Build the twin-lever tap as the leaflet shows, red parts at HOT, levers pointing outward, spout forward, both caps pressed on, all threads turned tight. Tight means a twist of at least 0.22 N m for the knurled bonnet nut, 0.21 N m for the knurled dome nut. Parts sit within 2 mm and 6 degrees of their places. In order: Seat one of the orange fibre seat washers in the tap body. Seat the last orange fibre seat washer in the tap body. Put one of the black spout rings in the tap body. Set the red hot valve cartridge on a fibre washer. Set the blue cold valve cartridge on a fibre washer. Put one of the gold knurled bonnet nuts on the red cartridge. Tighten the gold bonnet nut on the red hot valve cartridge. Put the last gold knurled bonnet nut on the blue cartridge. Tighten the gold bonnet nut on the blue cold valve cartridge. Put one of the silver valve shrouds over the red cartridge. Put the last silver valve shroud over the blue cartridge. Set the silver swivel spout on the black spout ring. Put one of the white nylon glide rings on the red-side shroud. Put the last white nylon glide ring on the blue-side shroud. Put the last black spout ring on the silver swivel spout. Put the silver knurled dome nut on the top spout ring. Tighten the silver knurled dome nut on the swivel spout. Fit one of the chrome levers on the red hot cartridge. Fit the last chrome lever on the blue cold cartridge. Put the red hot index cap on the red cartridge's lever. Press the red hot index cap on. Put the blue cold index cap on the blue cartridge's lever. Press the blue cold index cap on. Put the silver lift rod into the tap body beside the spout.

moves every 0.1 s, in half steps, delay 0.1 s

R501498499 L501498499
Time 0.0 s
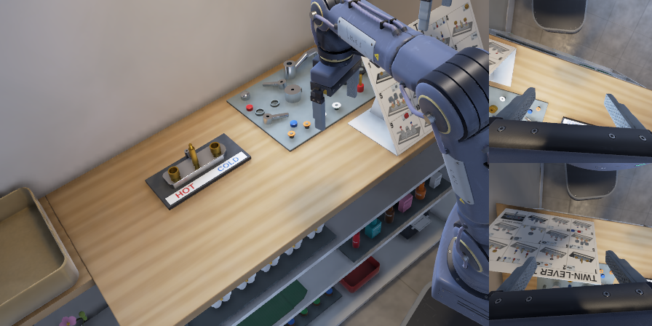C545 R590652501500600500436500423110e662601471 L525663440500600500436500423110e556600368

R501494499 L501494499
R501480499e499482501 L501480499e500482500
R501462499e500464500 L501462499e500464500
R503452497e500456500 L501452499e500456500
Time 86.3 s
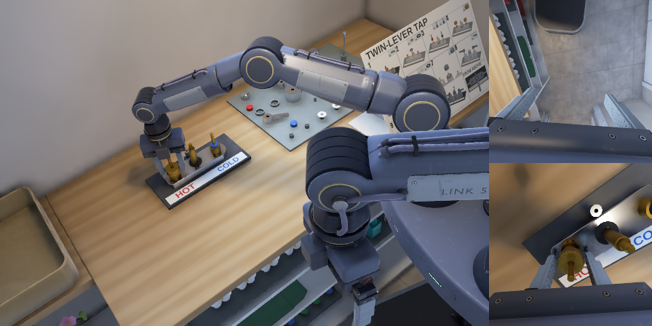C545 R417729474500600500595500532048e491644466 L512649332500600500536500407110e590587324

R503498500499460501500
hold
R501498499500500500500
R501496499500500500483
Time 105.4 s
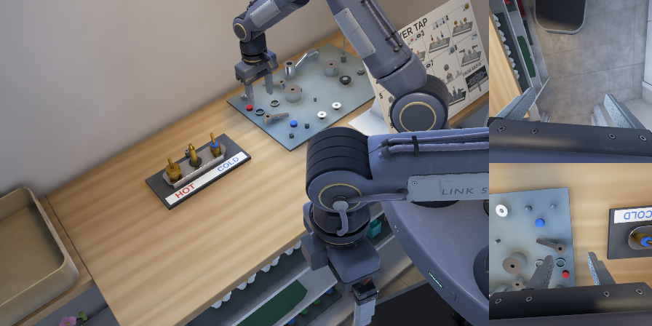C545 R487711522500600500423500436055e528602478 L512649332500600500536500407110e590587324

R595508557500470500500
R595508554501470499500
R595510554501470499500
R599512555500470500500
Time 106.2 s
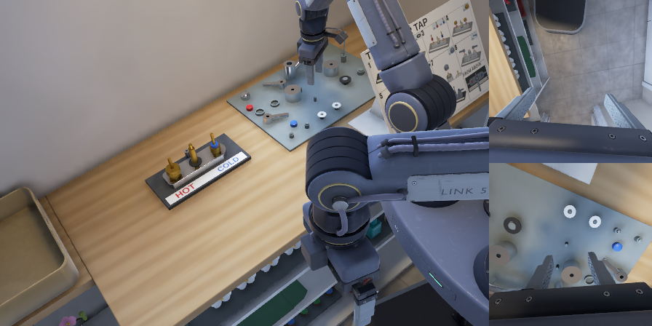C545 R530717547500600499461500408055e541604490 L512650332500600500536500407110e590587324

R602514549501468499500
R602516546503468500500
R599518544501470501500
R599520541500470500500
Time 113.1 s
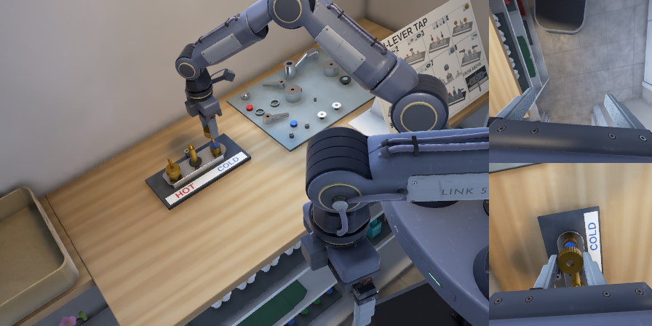C545 R446718495500600500553500415039e510617476 L512649332500600500536500407110e590587324

R503516497
R501514499
R503508500
hold
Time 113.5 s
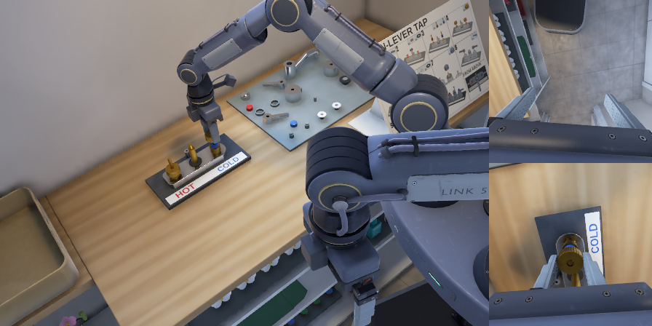C545 R446721494500600500553500415039e508619476 L512650332500600500536500407110e590587324

hold
hold
hold
R501508499
R501518499
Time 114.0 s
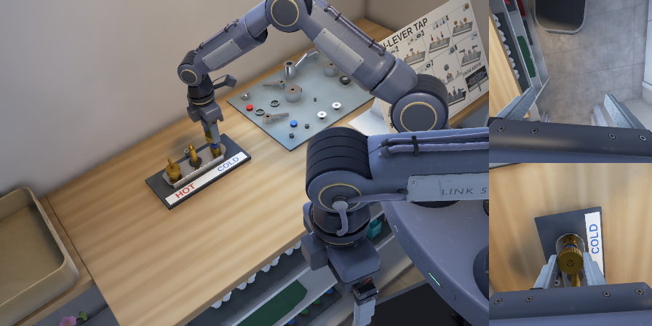C545 R446722494500600500553500415039e508619476 L512649332500600500536500407110e590587324

R503526500
R503526500
R503522500
R501514499
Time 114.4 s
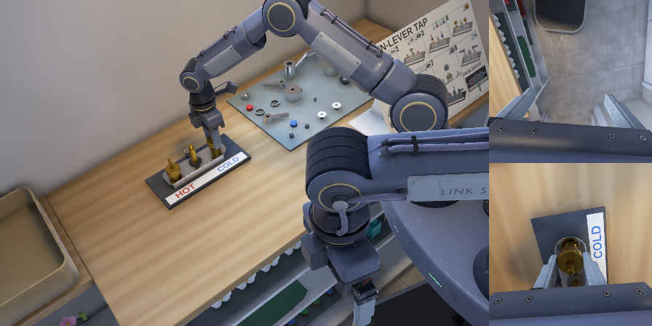C545 R446728495500600500553500415039e506622477 L512650332500600500536500407110e590587324

R503506497
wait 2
R503502497
hold
R504500498
R503500500
hold
R500500500
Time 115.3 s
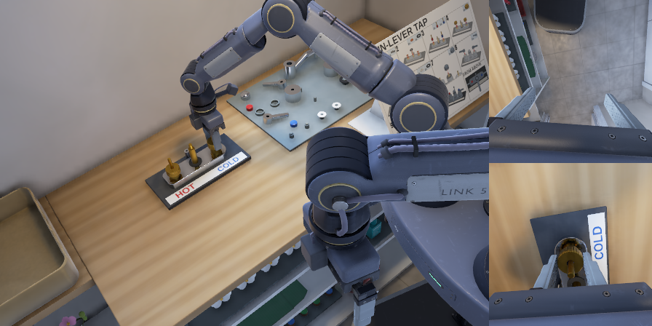C545 R446728495500600500553500415039e506622477 L512650332500600500536500407110e590587324

hold
R500500497
R501500496
hold
R503500494
R504500496
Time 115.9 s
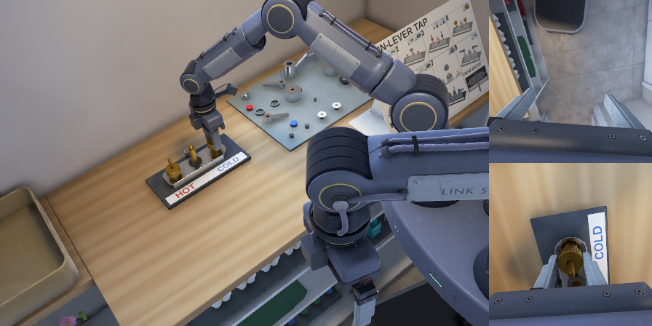C545 R446728495500600500553500415039e506622476 L512650332500600500535500407110e590587324

R506500497
R506498500
R506496500
R504496501
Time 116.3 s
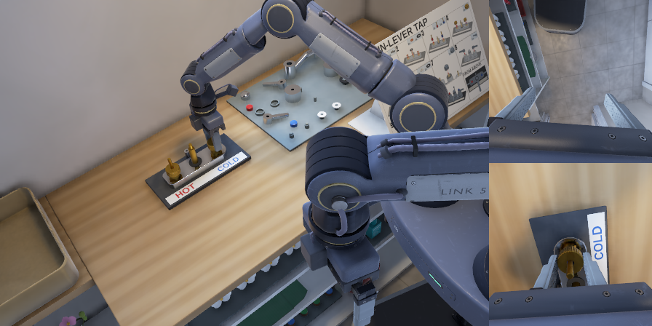C545 R446728495500600500553500415039e506622477 L512650332500600500536500407110e590587324

hold
R501498499
hold
R501500499
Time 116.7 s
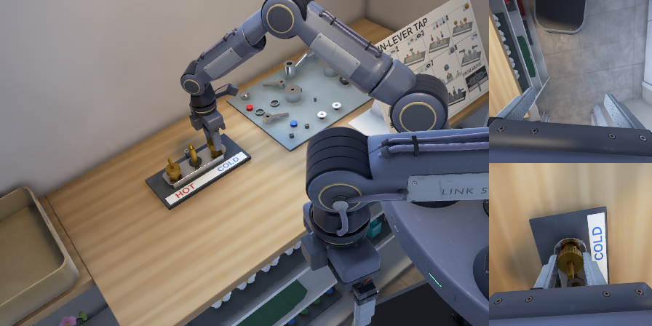C545 R446728495500600500553500415039e506623477 L512649332500600500536500407110e590587324

hold
R501498499
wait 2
R501498499500544500500
R501498499500588500500
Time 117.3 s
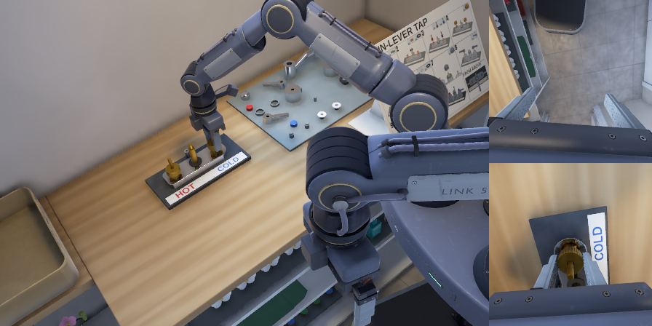C545 R446729495500600500543500410039e505623476 L512649332500600500536500407110e590587324

R501498499500606500500
R501498499501608501500
R501498499501606501500
R503498500500606500500
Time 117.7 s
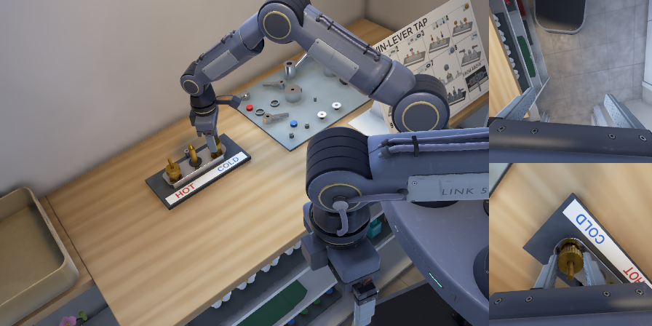C545 R446729494500600500466500406039e503622470 L512650332500600500536500407110e590587324

R503498500500608500500
R503498500500608500500
R503498500500608500500
R503498500500606500500
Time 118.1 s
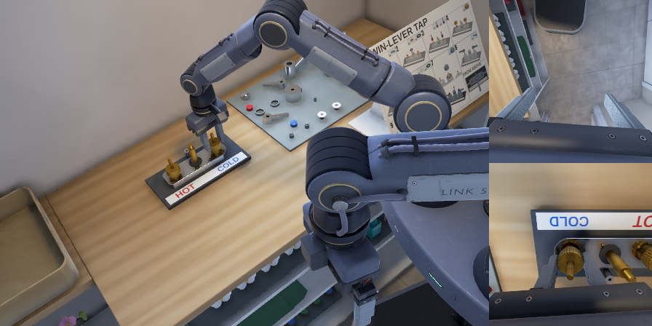C545 R446729494500600500409500458039e501622465 L512650332500600500536500407110e590587324

R503498500500608500500
R503498500500606500500
R503498500500608500500
R503498500500608500500
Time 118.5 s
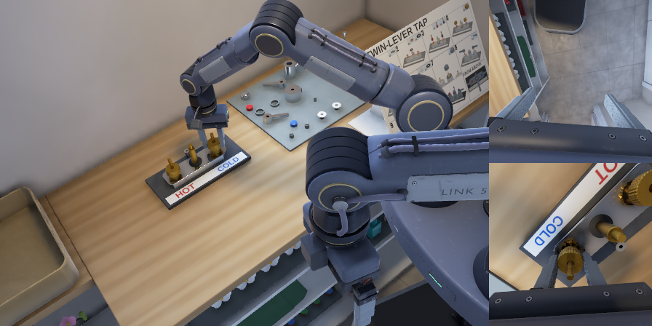C545 R446729494500600500404500527039e498624459 L512650332500600500536500407110e590587324

R503498500500606500500
R503498500500606500500
R503498500500606500500
R503498500500608500500
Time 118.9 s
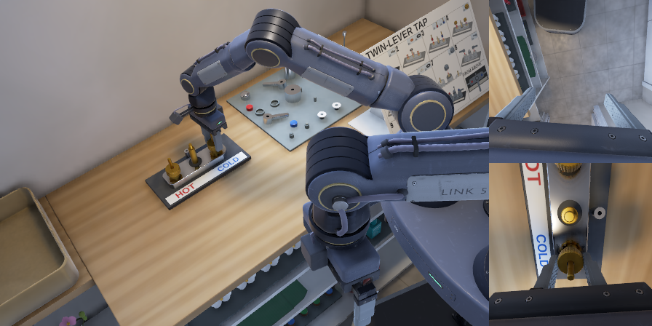C545 R446729494500600500453500588039e496626453 L512650332500600500536500407110e590587324

R503498500500606500500
R504498498500600500500
R504498498500564500500
hold
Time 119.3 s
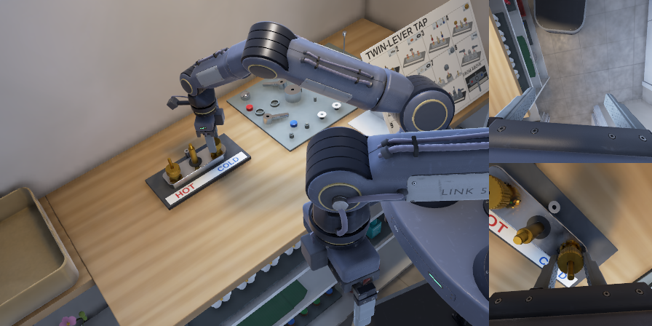C545 R446729495500600500526500597039e494628449 L512650332500600500536500407110e590587324

R504498498499504499500
hold
hold
R504498498500500500510
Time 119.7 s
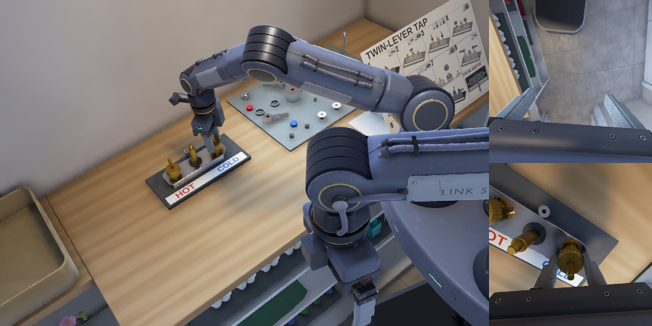C545 R446729495500600500528500596039e494628449 L512649332500600500536500407110e590587324

R504498498500500500509
hold
hold
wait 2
R501498499500492500500
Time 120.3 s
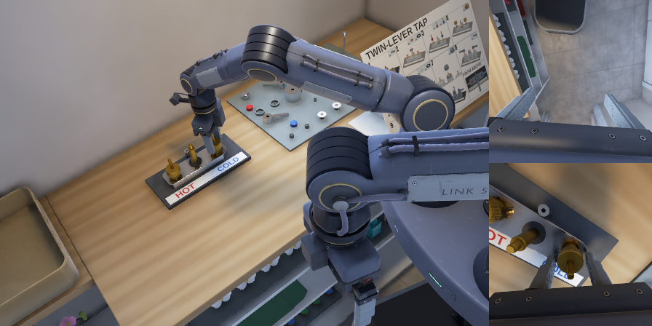C545 R446729495500600500528500596048e494628449 L512649332500600500536500407110e590587324

R501498499500454500500
R501498501500412500500
R503496500500392500500
R503498500500390500500
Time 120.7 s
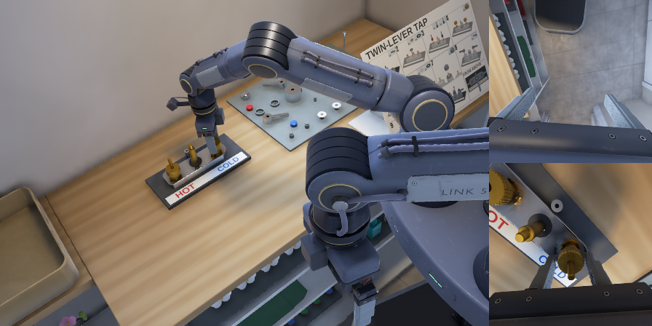C545 R446729495500600500485500599048e495626452 L512650332500600500536500407110e590587324

R501498499499390501500
R501498499500388500500
R503496500500388500500
R503498500500388500500
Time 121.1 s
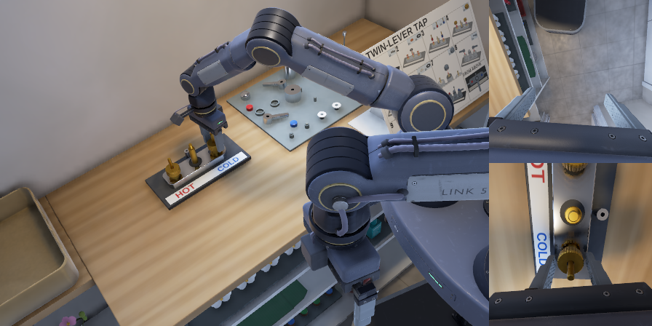C545 R446729494500600500417500556048e498624458 L512649332500600500536500407110e590587324

R503498500500390500500
R503498497500392500500
R501498499500390500500
R503498500500388500500
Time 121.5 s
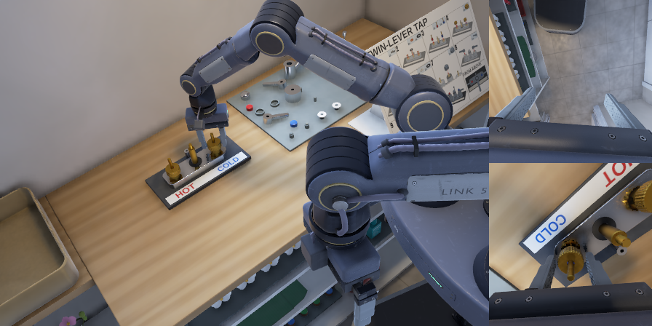C545 R446729494500600500402500478048e501623465 L512650332500600500536500407110e590587324

R503498500500390500500
R501496499500392500500
R501496499500390500500
R501498499500388500500
